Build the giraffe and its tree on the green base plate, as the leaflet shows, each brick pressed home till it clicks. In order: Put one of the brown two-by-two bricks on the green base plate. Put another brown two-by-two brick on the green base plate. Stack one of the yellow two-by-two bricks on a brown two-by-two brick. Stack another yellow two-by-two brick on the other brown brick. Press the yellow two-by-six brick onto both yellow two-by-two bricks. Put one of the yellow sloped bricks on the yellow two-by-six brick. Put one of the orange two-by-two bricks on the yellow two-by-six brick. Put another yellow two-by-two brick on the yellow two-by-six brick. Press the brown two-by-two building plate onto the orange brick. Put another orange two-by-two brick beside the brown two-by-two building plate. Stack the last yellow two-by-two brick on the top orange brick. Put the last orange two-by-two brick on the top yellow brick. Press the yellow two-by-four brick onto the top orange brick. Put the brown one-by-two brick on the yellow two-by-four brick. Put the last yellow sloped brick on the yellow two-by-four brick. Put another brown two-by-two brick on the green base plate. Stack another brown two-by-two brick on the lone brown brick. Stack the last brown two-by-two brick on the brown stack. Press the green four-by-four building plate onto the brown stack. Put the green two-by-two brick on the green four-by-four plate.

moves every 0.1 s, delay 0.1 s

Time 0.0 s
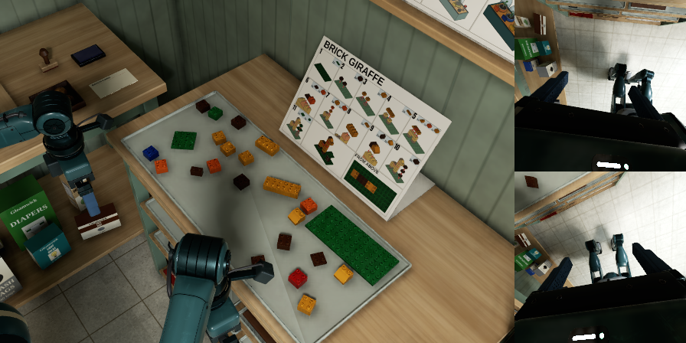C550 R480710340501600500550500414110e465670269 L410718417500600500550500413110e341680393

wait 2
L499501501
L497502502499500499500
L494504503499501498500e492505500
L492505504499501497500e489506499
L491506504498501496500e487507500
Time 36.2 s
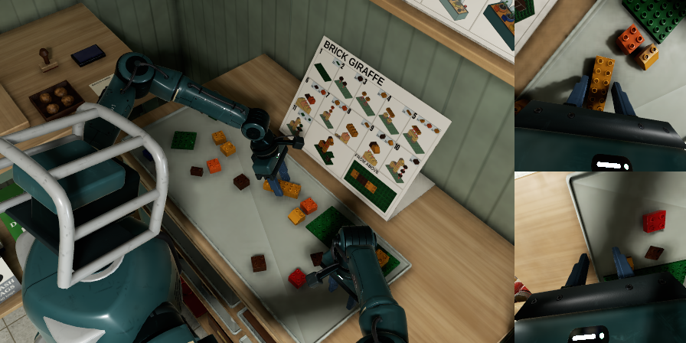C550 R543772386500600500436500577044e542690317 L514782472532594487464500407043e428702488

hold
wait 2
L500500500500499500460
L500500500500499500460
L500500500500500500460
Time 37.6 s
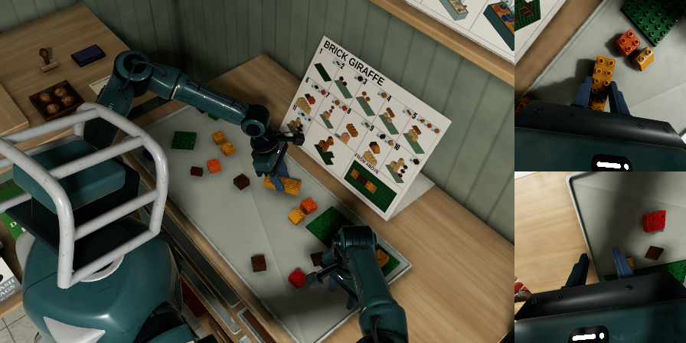C550 R543772386500600500436500577044e542690317 L515776470532594487464500407030e428699487

L523480477500505501500
L530487469500507500500
L533492465500510499500
L534494464500511499500e535501481
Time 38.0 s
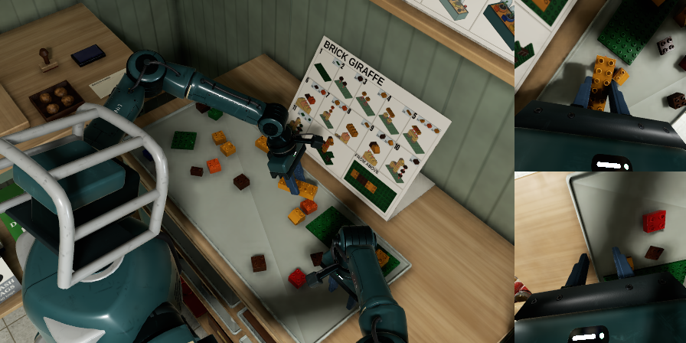C550 R543772386500600500436500577044e542690317 L525770460530594485456500410030e436697484

L534495463500511500500e537501477
L535494463501511500500e536505475
L535495463500512499500e535508473
L534495464500512499500
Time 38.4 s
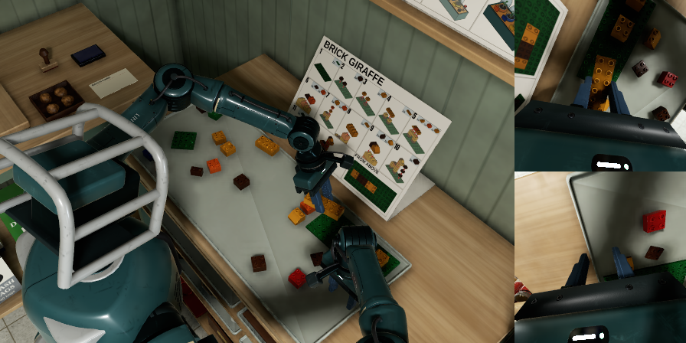C550 R543772386500600500436500577044e542690317 L540767444527594480441500419030e452699474

L534495464500510500500
L533495464500509500500
L531498467500508499500
L528501472500507499500
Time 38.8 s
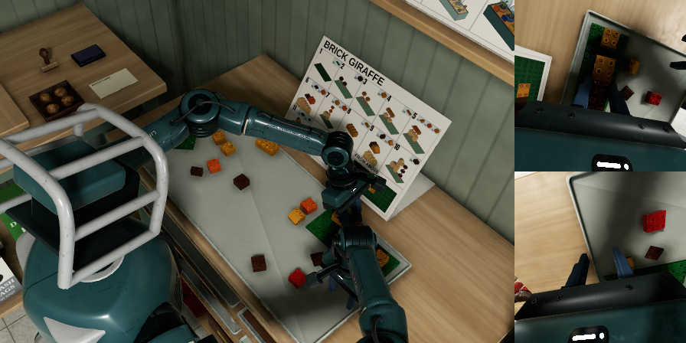C550 R543772386500600500436500577044e542690317 L555765428524594475429499429030e467704459

L521506479e519510466
L513511486501501499500
L507511494
L503509499500500500500
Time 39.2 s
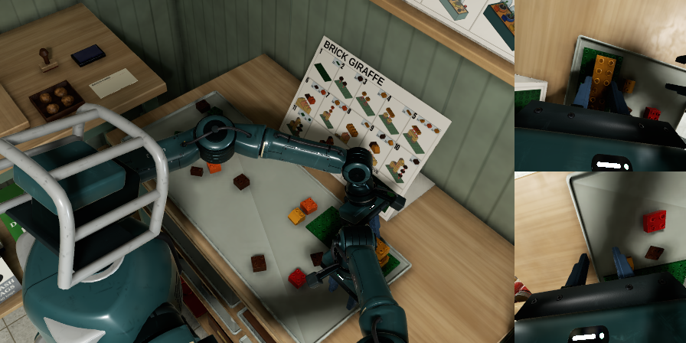C550 R543772386500600500436500577044e542690317 L563769419523594475426500433030e476710444

L501505501
hold
hold
hold
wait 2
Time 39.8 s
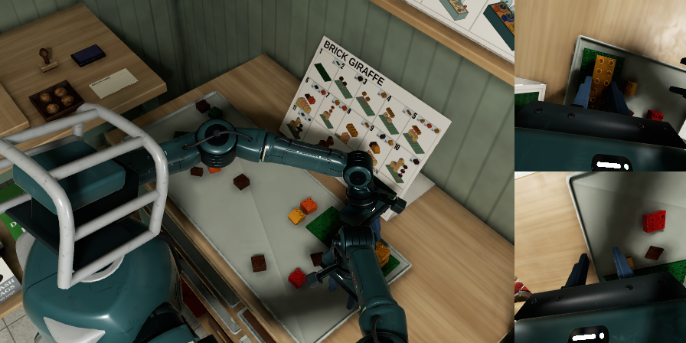C550 R543772386500600500436500577044e542690317 L563770420523594474426500433030e477711444

hold
L500501498
L500501496
L500502496
L500505498
L501512499
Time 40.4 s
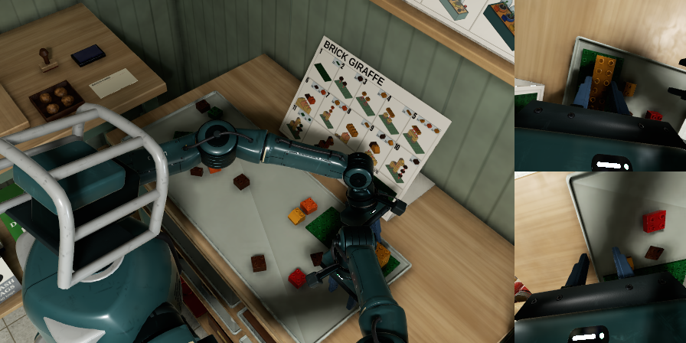C550 R543772386500600500436500577044e542690317 L563770419523594475426500433030e477711443

L502519499
L502521498
L501517499
L500509500
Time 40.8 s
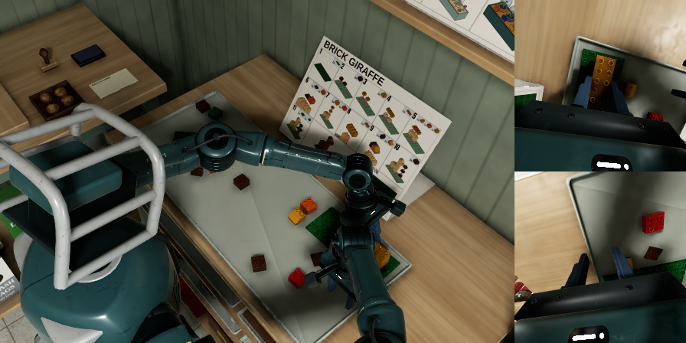C550 R543772386500600500436500577044e542690317 L563771419524594474426500433030e477712442

L499502501
L499500501
hold
hold
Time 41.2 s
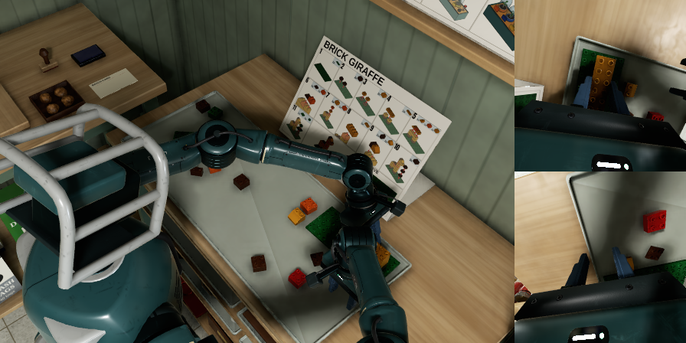C550 R543772386500600500436500577044e542691317 L563771419523594474425500433030e477712444

hold
L500500500500500501513
hold
hold
R500500500
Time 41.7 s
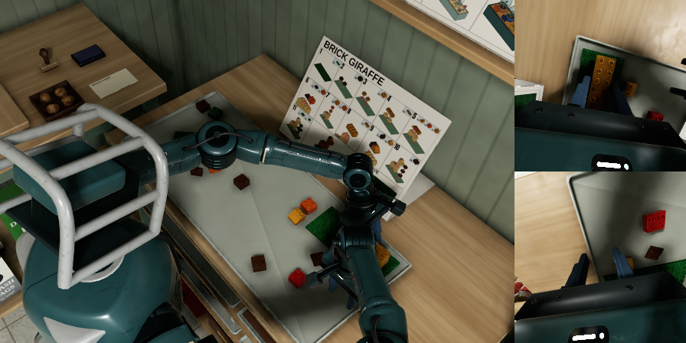C550 R543772386500600500436500577044e542690317 L563771419523594474425500433043e477712443

R500500501 L500499500
R501501505 L498491503
R502502509 L495481506
R502502511 L489471510500501500500e489477518
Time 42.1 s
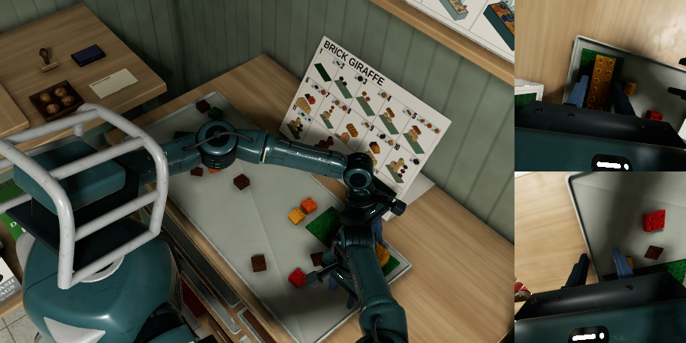C550 R544772387500600500436500577044e542691318 L563770419522594474425500433043e476711444

R502502511 L483465514500502500500e484471524
R502502514 L473470520500503500500
R503503518 L463481523500504500500
R504504520 L457492525500504500500
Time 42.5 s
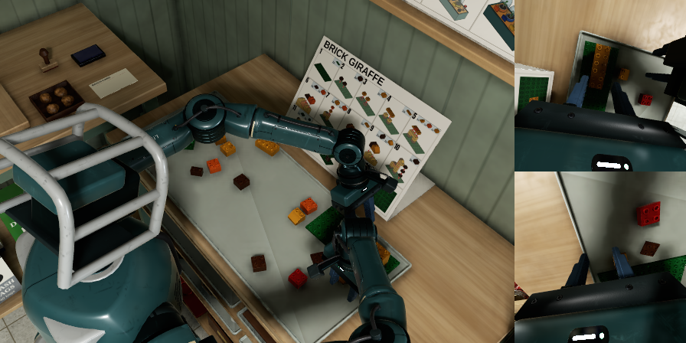C550 R545773393500600500436500577044e542692325 L553756426522594474423500436043e466698460

R504504519 L454501524499504501500e462492540
R503503516 L453506524499505501500e461495536
R502503514 L452508524500506501500e459498533
R502502513 L453508524500506500500e459500529
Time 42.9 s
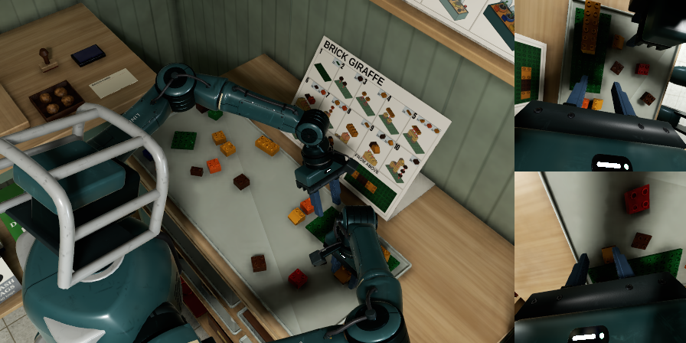C550 R546775401499600499436500577044e542694332 L533756437521594472419500441043e448696476

R503502512 L453508524500505501500e457502526
R502502509 L452508525500505501500e456504523
R501502507 L452508525500506501500e455505520
R501501505 L453507524500506501500e455508517
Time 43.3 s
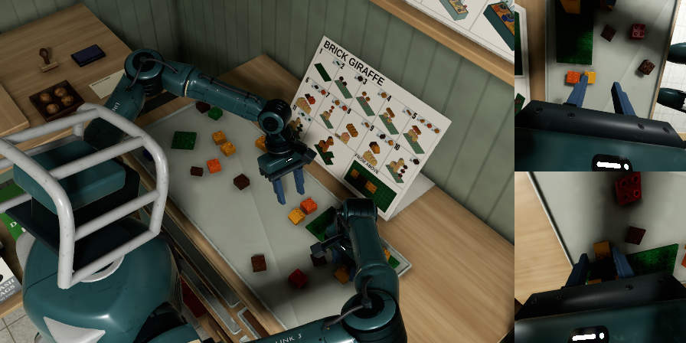C550 R547776405500600499436500577044e541695336 L515759447519594471415501447043e434696484

R501500504 L453507524500506501500e453509514
L453508524500506500500e454509510
R500500501 L453508524500506500500e452509507
L453507524500506501500e452511504
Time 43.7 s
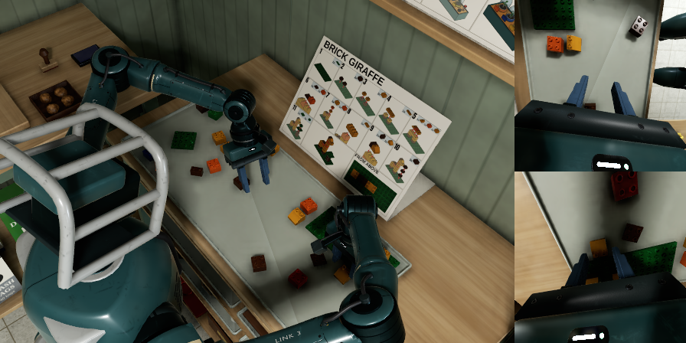C550 R548776407500600500436500577044e541696337 L494762457516594470411501454043e413700491

L453507525500506501500e454511500
L453507525500505501500
L453507524500505501500
L453507524500505501500
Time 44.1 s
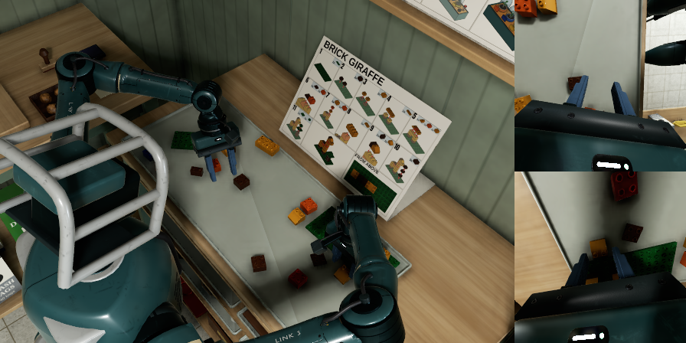C550 R548776407500600500436500577044e541696338 L474765468513594468408500462043e392705491

L453507525500505500500
L453507525500505500500
L454507524500505501500
L457507523500504501500
